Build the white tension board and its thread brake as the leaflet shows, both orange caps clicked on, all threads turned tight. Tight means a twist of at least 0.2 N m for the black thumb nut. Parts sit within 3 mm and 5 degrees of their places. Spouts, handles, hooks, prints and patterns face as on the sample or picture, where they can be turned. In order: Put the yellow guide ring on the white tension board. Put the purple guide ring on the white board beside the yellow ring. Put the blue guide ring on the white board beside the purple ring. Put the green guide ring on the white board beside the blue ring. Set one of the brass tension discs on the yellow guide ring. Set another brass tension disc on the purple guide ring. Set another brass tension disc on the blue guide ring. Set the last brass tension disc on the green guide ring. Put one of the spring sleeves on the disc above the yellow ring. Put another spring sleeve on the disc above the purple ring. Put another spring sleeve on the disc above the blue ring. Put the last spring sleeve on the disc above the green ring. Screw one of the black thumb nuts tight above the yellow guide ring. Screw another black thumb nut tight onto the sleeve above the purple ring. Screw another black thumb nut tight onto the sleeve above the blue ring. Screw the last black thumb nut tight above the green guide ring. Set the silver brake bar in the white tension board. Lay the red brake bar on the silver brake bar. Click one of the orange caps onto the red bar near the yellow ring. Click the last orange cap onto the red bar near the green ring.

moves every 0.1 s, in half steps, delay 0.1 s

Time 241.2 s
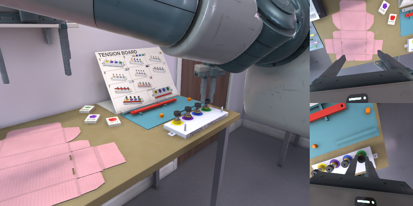C520 R565581470500600500600500507029e642510507 L432529374500600500580500560128e442475290

R503498499500646500500e499514497
R503498499500646500500
R503498499500648500500
R503498499500648500500e496512499
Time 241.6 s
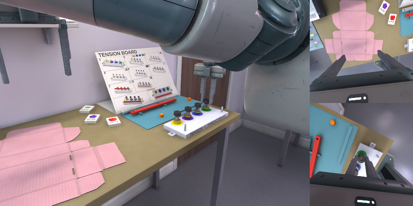C520 R565581470500600500579500439029e642512507 L432529374500600500580500560128e442474290

R503498499500648500500
R503498499500646500500
R503498499500646500500
R503498499500646500500
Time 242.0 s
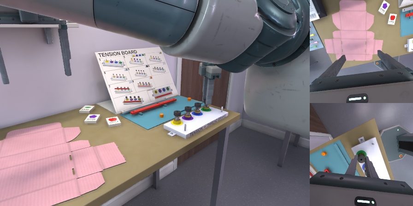C520 R565581470500600500497500400029e642515507 L432529374500600500580500560128e442475290

R503498499500648500500e499514497
R503498499500648500500
R503498499500648500500
R503498499500646500500
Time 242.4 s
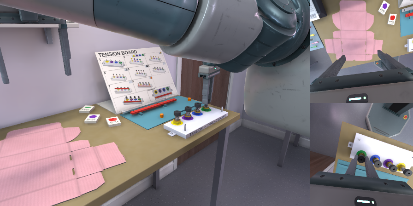C520 R565581470500600500424500435029e642518506 L432529374500600500580500560128e442475290

R503498499500646500500e499516497
R503498499500646500500
R503498499500646500500
R503498499500648500500
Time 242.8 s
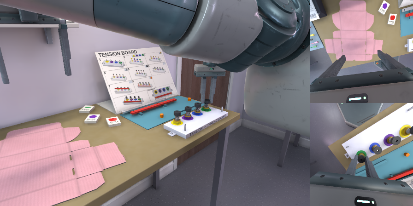C520 R565582470500600500401500513029e642521506 L432529374500600500580500560128e442475290

R503498499500622500500e499512497
R503498499500578500500
hold
hold
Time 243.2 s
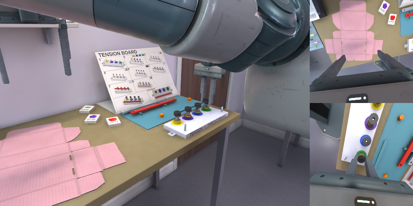C520 R565582470500600500426500567029e642523505 L432529374500600500580500560128e442475290

hold
hold
R503498499500500500510
R503498499500500500508
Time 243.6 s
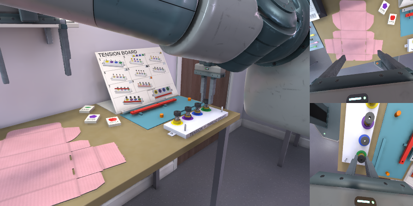C520 R565582470500600500429500570029e642523505 L432529374500600500580500560128e442475290

hold
hold
R502500501500492500500
R502500501500454500500
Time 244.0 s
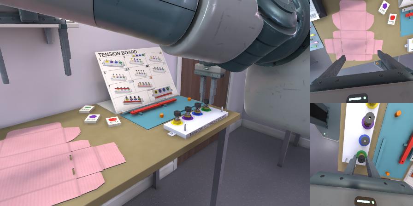C520 R565581470500600500429500570037e642523505 L432529374500600500580500560128e442475290

R503500499500410500500
R503498499500374500500
R503498499500358500500e500482504
R503498499500354500500
